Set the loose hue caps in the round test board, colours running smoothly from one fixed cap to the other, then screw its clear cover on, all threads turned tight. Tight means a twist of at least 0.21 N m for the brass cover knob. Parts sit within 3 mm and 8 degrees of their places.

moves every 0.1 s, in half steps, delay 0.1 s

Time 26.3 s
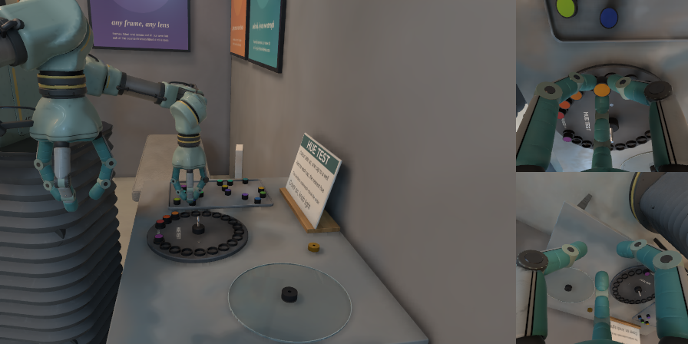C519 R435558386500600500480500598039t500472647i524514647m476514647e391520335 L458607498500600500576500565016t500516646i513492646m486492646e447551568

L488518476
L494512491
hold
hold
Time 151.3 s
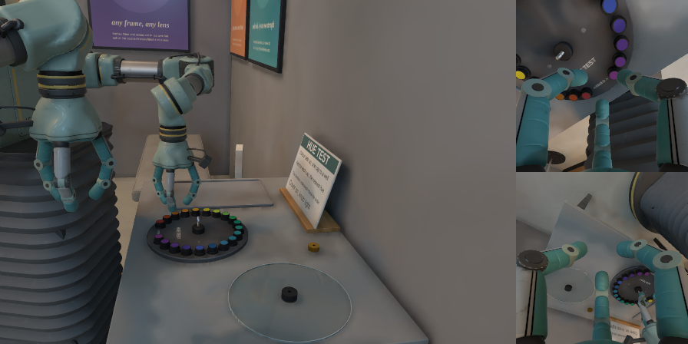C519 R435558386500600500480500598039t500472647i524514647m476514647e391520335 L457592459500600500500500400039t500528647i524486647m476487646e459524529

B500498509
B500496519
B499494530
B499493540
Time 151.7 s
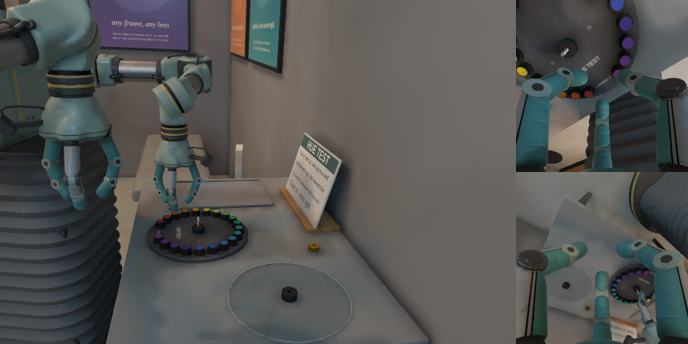C519 R439558389500600500475500597039t500472647i524514647m476514647e398520336 L458592463500600500505500400039t500528647i524486647m476487646e456524533

B499491549
B499489557
B499488564
B499487570
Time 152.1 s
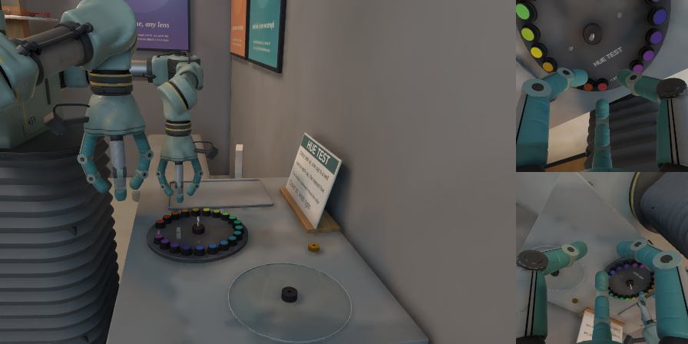C519 R451558400500600500459500591039t500472647i524514647m476514647e420520341 L457592476500600500521500402039t500528647i524486647m476487646e444524545

B499486574
B499486578
B499485580
B499485581
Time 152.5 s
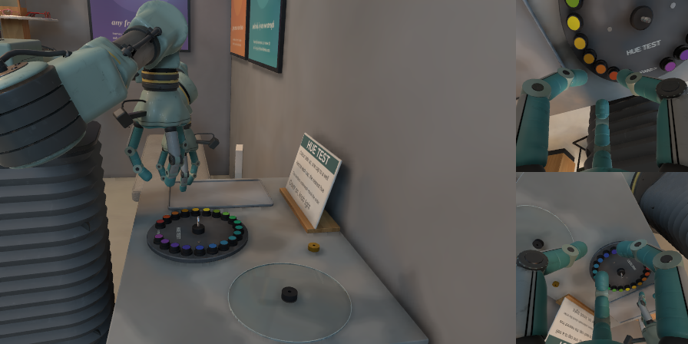C519 R465558419500600500439500579039t500472647i524514647m476514647e448520354 L453592494500600500543500410039t500528647i524486647m476487646e425524558

L498498500 B499485580
B499486578
B499486574
B499487569
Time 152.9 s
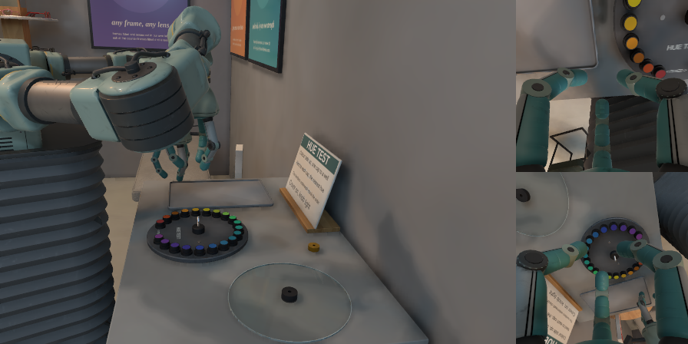C519 R474558440500600500422500563039t500472647i524514647m476514647e473520373 L446592511500600500563500422039t500528647i524486647m476487646e403525567

B499488564
B499490557
B499491548
B499493539
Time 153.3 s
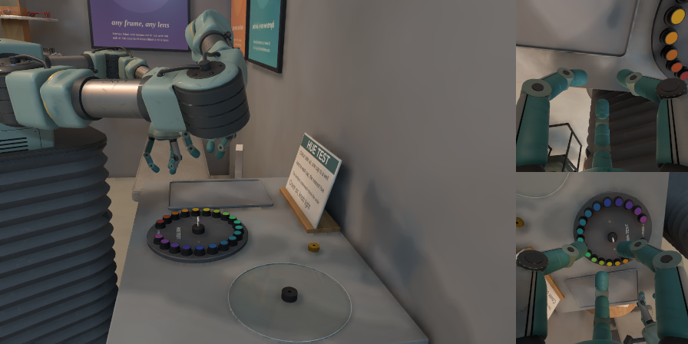C519 R478558457500600500413500549039t500472647i524514647m476514647e488520391 L437592522500600500575500434039t500528647i524486647m476487646e386525569

B499495530
B499496519
B500498509
hold
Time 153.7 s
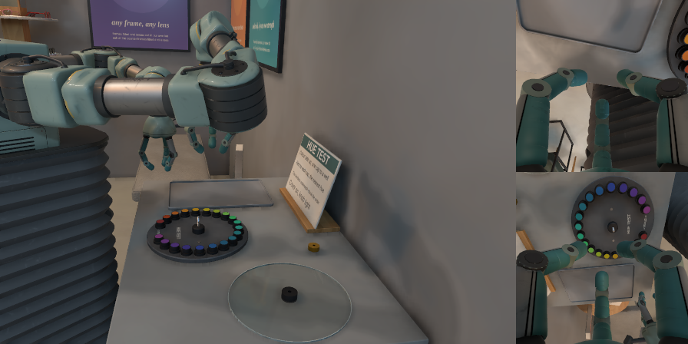C519 R478558463500600500410500543039t500472647i524514647m476514647e493520398 L434592525500600500579500439039t500528647i524486647m476487646e379525570

hold
hold
hold
R508498486500494500500
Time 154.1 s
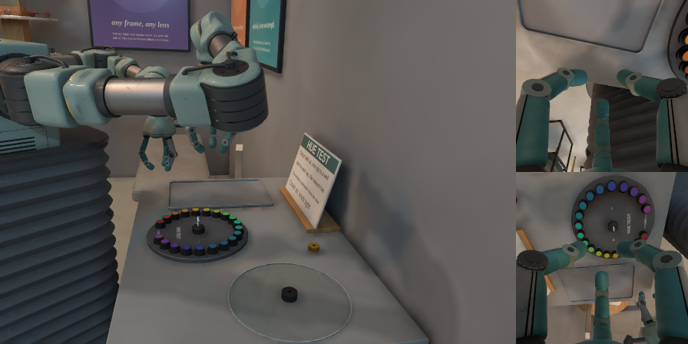C519 R478558464500600500410500543039t500472647i524514647m476514647e493520398 L434592526500600500579500439039t500528647i524486647m476487646e379525570

R520498474500488498500
R537498455500482498500
R548500439500476500500
R562504424500470500500
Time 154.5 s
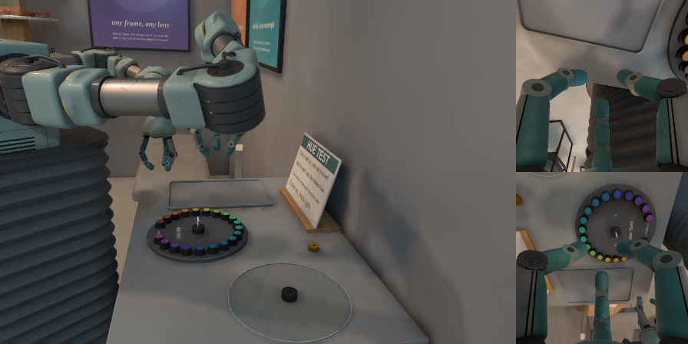C519 R484559457500600500406500534039t500472647i524514647m476514647e490520391 L434592525500600500579500439039t500528647i524486647m476487646e379525570

R572512412500466500500
R577522408500464498500
R577532408500462498500
R576542410500458498500
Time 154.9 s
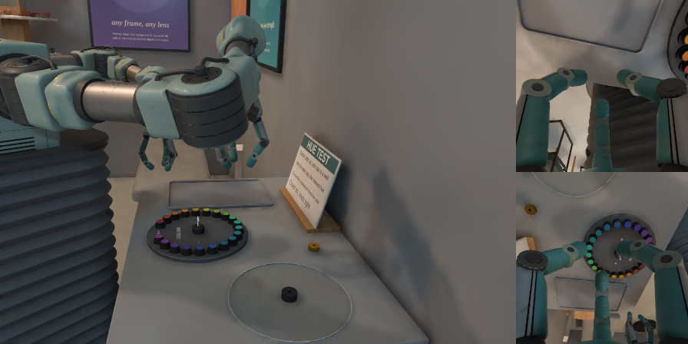C519 R497562442500600500401500514040t500472647i524514647m476514647e483522376 L434592525500600500579500439039t500528647i524486647m476487646e379525570

R572552412500456498500
R569564417500456500500
R566572422500456498500
R558582427500456498500
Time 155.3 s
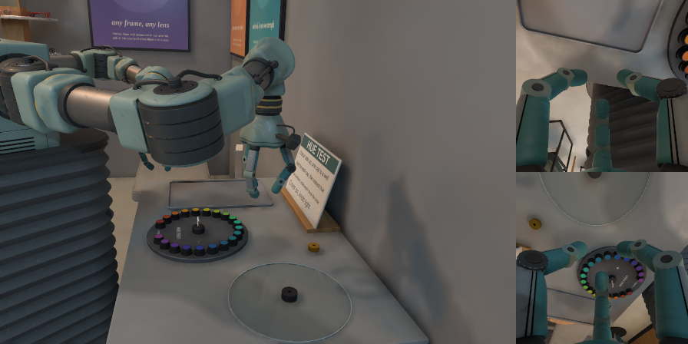C519 R509573428499600500401499489040t500472647i524514647m476514647e477525366 L434592525500600500579500439039t500528647i524486647m476487646e379525570

R553588432500456498500
R547598441500458498500
R540604450500458498500
R532604460500462498500
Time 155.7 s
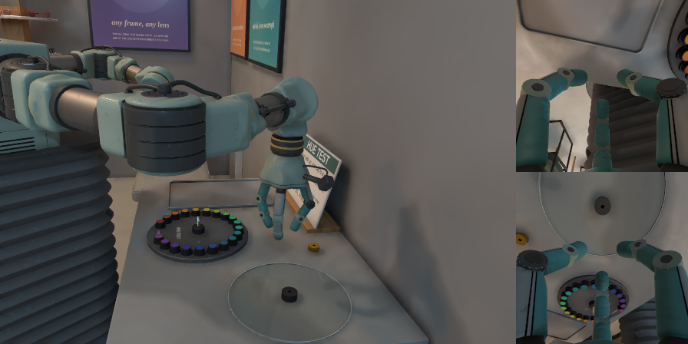C519 R518590417499600500407499464040t500472647i524514647m476514647e474527363 L434592525500600500579500439039t500528647i524486647m476487646e379525570

R521600470500464498500
R513588482502466498500
R506572489502470498500
R503552495500474500500
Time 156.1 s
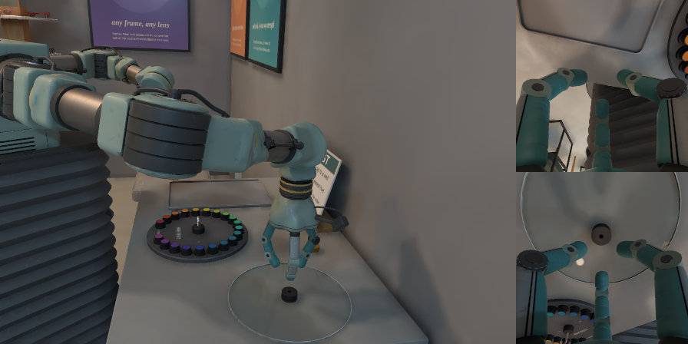C519 R522606413500600500416500445040t500472647i524514647m476514647e475528364 L434592525500600500579500439039t500528647i524486647m476487646e379525570

R500532498500480500500
R498516500
hold
hold
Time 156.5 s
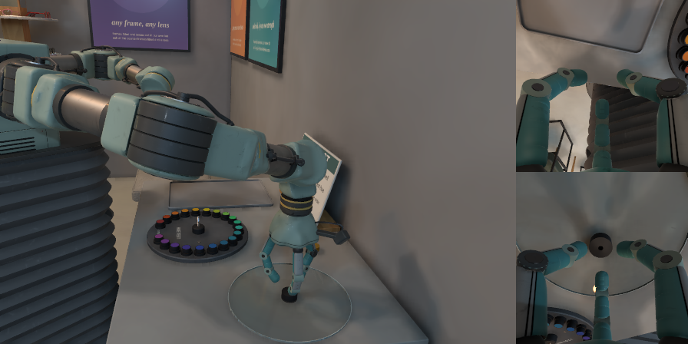C519 R522611413500600500422500438040t500472647i524514647m476514647e476529365 L434592525500600500579500439039t500528647i524486647m476487646e379525570

hold
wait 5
R500498502500486500500
R502504502500472500500
R502512502500462500500
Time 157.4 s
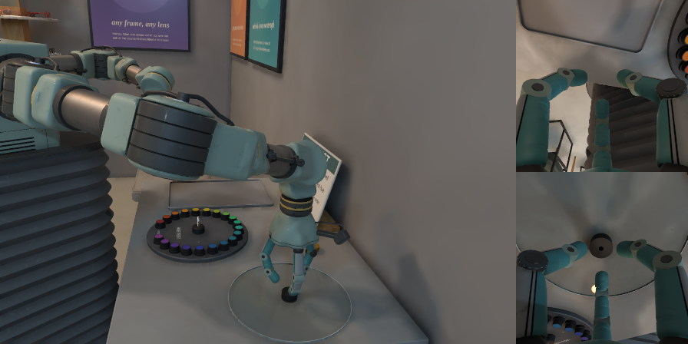C519 R522611413500600500426500433040t500472647i524514647m476514647e476529365 L434592525500600500579500439039t500528647i524486647m476487646e379525570

R500520500500462498500
R498524500500472498500
R498522500
R496518501
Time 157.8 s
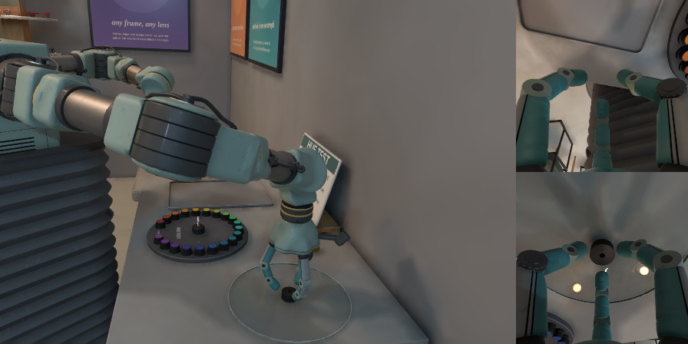C519 R523615413500600500439500421040t500472647i524514647m476514647e477530366 L434592525500600500579500439039t500528647i524486647m476487646e379525570

R496512499t500504500i496498500m504498500
R498506498t500505500
R498502498t500505500i495497500m505497500
R498500500t500505500i495497500m505497500
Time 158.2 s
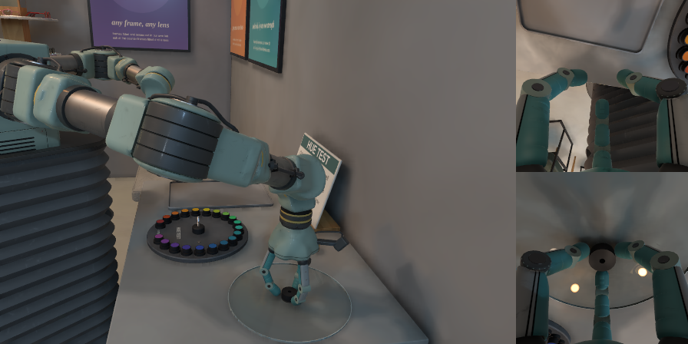C519 R523617413500600500439500421032t500477647i521512647m479512647e477530367 L434592525500600500579500439039t500528647i524486647m476487646e379525570

Rt500505500i495497500
Rt500503499i495497498m505497498
R498498500t500509495i487493493m513492493
R498484500t500515492i480489488m520488488
R496462501500498500500t500516492i480489488m520488488
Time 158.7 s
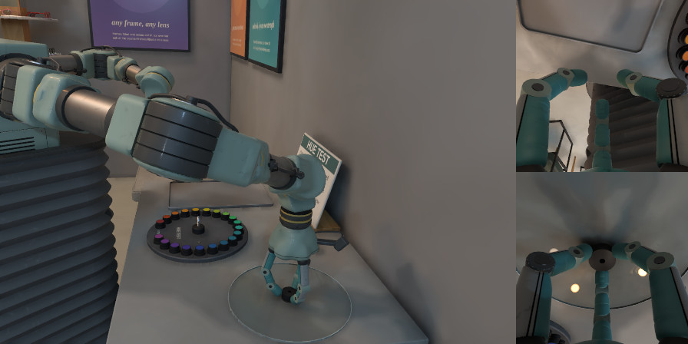C519 R522617413500600500439500421026t500479646i518510646m481510646e477530367 L434592525500600500579500439039t500528647i524486647m476487646e379525570

R493434505500488500500
R482416515500476500500i480489489
R458416542500466500500m520489489
R435430568500460500500
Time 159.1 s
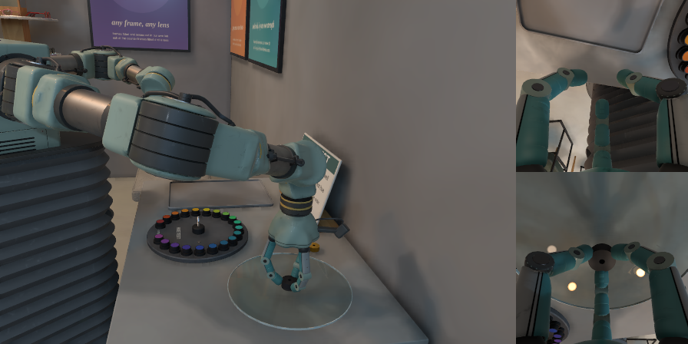C519 R521607415500600500446500416025t500480646i518510646m482510646e475528364 L434592525500600500579500439039t500528647i524486647m476487646e379525570

R416456590500456500500
R406476599500454500500
R402488602500452500500
R400494602500452502500
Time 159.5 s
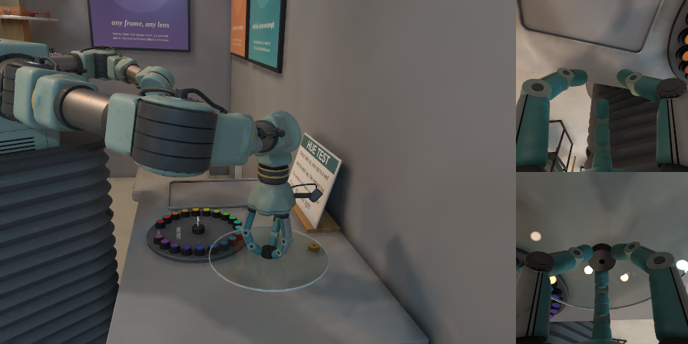C519 R507600429501600500469500405025t500480646i518510646m482510646e478529368 L434592525500600500579500439039t500528647i524486647m476487646e379525570

R402494602500452502500
R402496602500452502500
R402496602500450500500
R402496602500452500500
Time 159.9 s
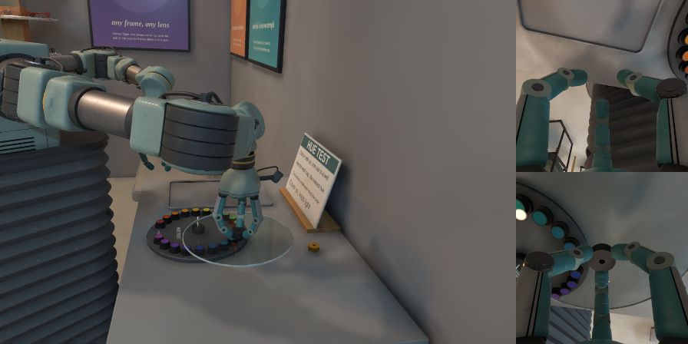C519 R491600447500600500498500400025t500480646i518510646m482510646e486532380 L434592525500600500579500439039t500528647i524486647m476487646e379525570

R405496598500454500500e549486609
R412496590502456500500
R426496576500458500500
R439498559500464502500
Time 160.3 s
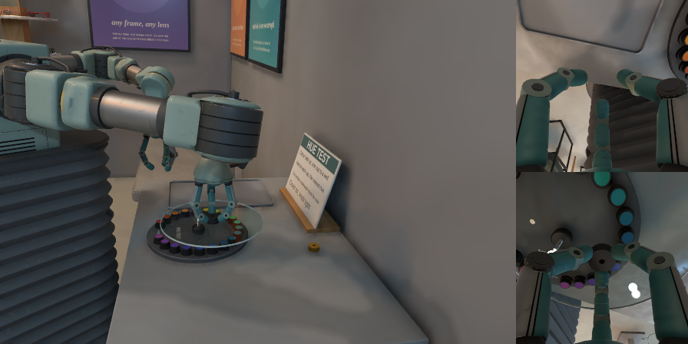C519 R476600464501600500525500403025t500480646i518510646m482510646e493530399 L434592526500600500579500439039t500528647i524486647m476487646e379525570

R457502542500476502500
R470502527
R482502515
hold
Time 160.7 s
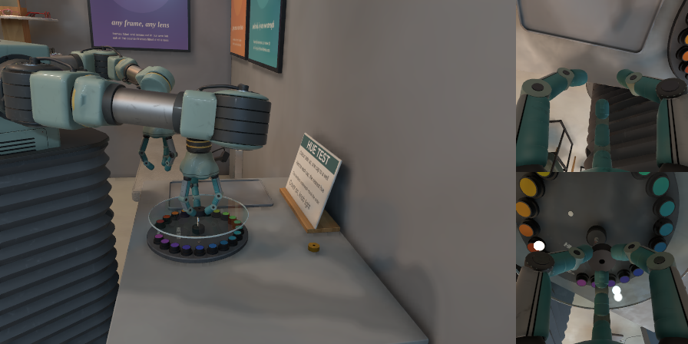C519 R469601471500600500538500408025t500480646i518510646m482510646e495531407 L434592525500600500579500439039t500528647i524486647m476487646e379525570

hold
R498496500
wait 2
R498498500
R499502504
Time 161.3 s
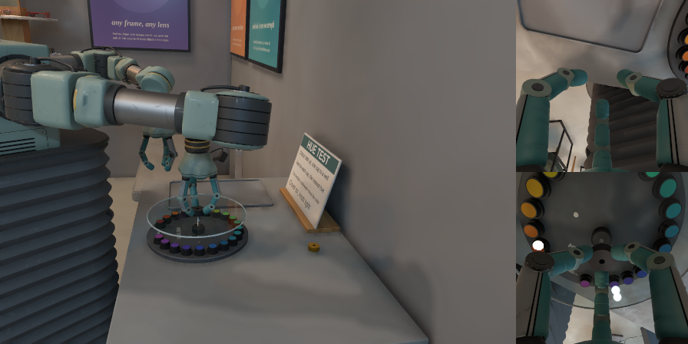C519 R468601472500600500538500408025t500480646i518510646m482510646e495531408 L434592525500600500579500439039t500528647i524486647m476487646e379525570

R499506506
R499508504i480490489m521489488
R498510502
R498510500
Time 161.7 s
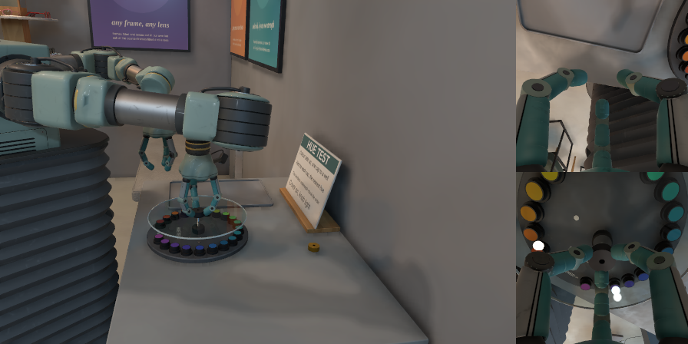C519 R469603472500600500538500407025t500480646i518510646m482510646e495532409 L434592525500600500579500439039t500528647i524486647m476487646e379525570

R498510500
R498510498
R498510498
R498510498
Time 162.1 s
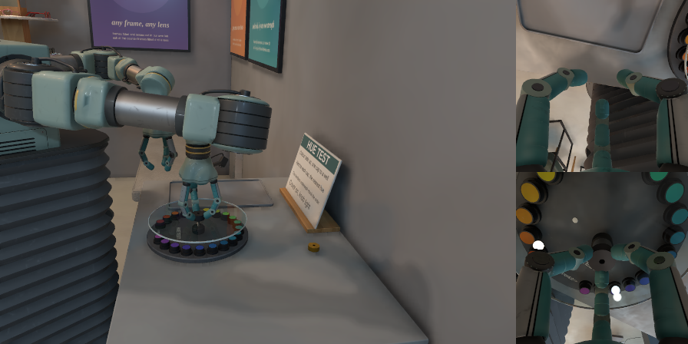C519 R469606472500600500538500408025t500480646i518510646m482510646e495534409 L434592525500600500579500439039t500528647i524486647m476487646e379525570

R498510500
R498510500
R498512500
R498512500
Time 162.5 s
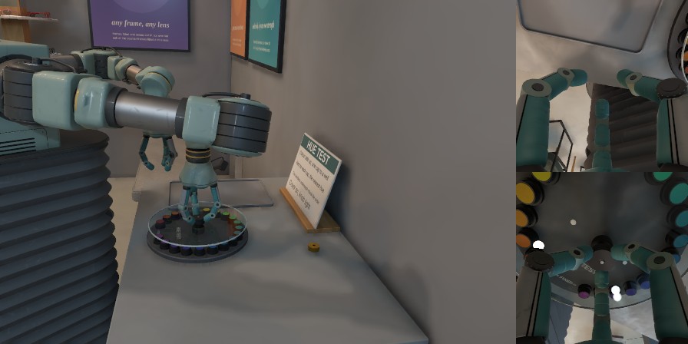C519 R469608472500600500538500408025t500480646i518510646m482510646e495535409 L434592525500600500579500439039t500528647i524486647m476487646e379525570

R496510501
R496506501
hold
hold
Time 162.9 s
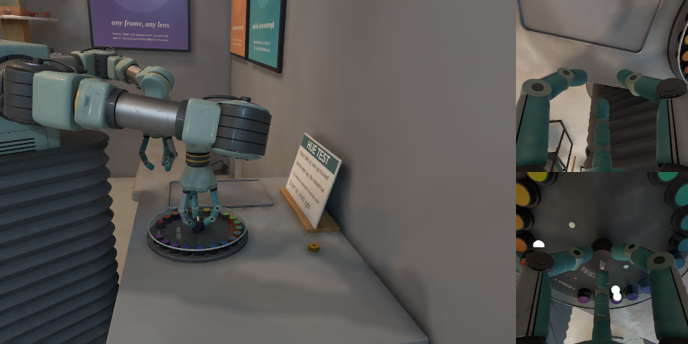C519 R469610472500600500538500408025t500480646i518510646m482510646e495536409 L434592525500600500579500439039t500528647i524486647m476487646e379525570

hold
Rt500510496i486494494m514493493
Rt500502499i497498499m503498499
Rt500499500i501500500m499500500
R498492498t500498500i502501500m498501500
R500480498t500497500i503502500m497502500
R504466499500498500500t500497500i503502500m497502500
R526456496500492500500t500497500
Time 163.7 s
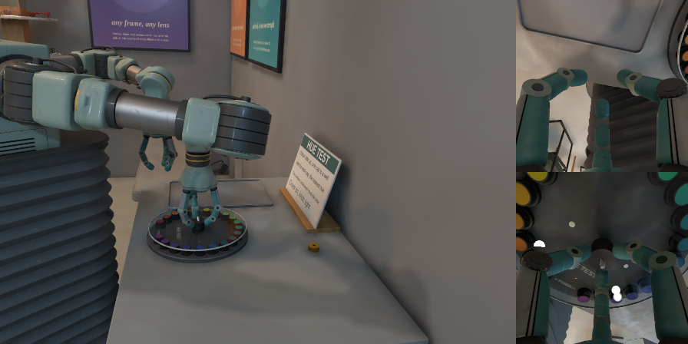C519 R469609472500600500538500408032t500476646i521511646m479512646e495535409 L434592525500600500579500439039t500528647i524486647m476487646e379525570

R551454491500484498500m498501500
R582462484500476500500t500498500i502501500
R602474480500468500500i501501500m499501500
R616486478500462500500i501501500
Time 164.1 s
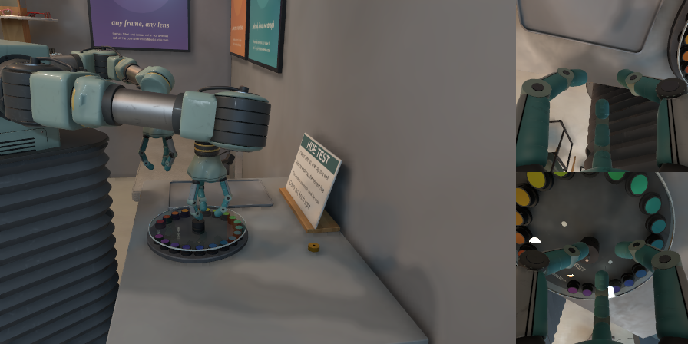C519 R479602471500600500547500412037t500473646i523513646m477513646e494530402 L434592525500600500579500439039t500528647i524486647m476487646e379525570

R622492479500458498500t500499500
R622494479500456498500
R622496479500454498500
R622496477500452500500
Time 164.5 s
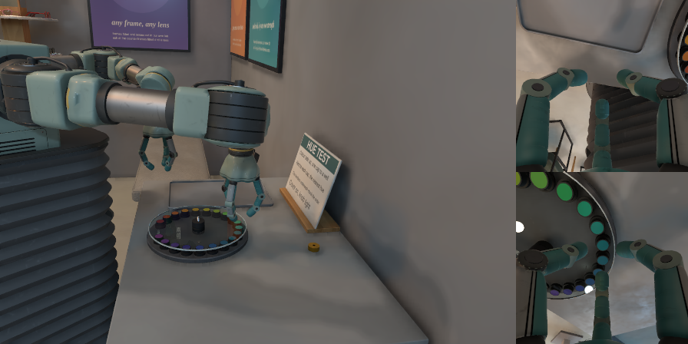C519 R500601467500600500567500426039t500472646i524513646m476514646e493528398 L434592525500600500579500439039t500528647i524486647m476487646e379525570

R622496477500450500500
R622500477500450498500
R620502479502450498500
R612512481502452498500
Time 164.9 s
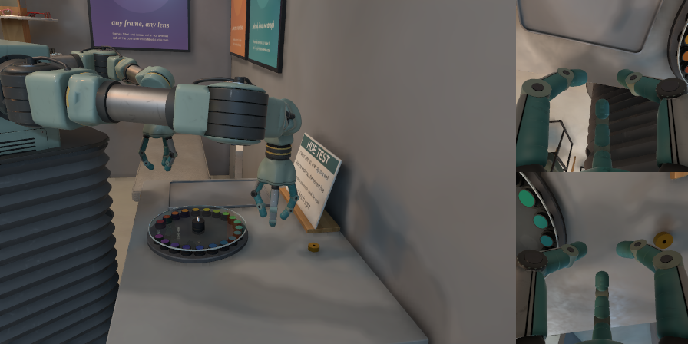C519 R521601463499600500585500448039t500472646i524513646m476514646e493527401 L434592525500600500579500439039t500528647i524486647m476487646e379525570

R600524481500454498500
R578534484500458498500
R557540488500462498500
R534534494500466498500
